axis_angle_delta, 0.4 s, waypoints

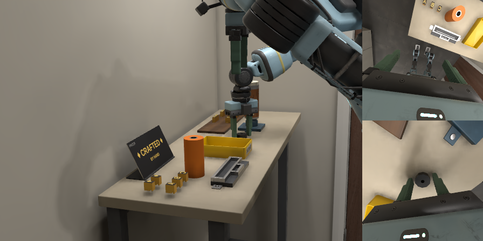R 486 -433 21, 0 0 -100, -79 -62 0, 49. L 423 89 324, 0 0 -100, 0 -100 0, 110. Base. Camera 286 1145 443, 25 -94 -23, -97 -25 -4

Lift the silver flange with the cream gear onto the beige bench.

right position: 0.1 -0.1 12.0; rotation: 0.01 -0.02 -1.00 11.2
left position: 0.0 0.0 0.0
base: 0.0 0.0 0.0
